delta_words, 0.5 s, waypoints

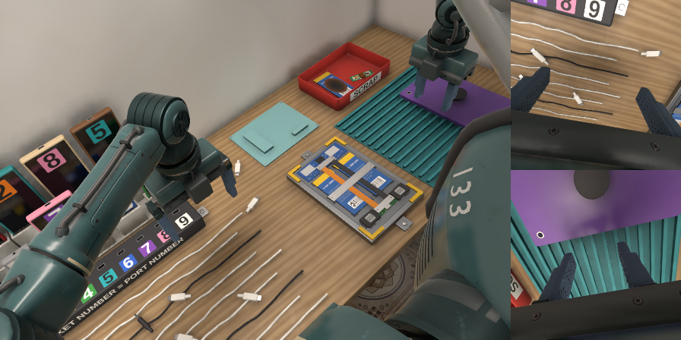R 280 596 650, -1 100 0, 64 1 -76, 54. L -174 526 369, 0 100 0, 77 0 64, 110. Base. Camera 655, -12 76 64, 99 16 0

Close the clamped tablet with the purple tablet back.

R right 59 down 4 away 51 tipaway 0 L right 0 B500500500
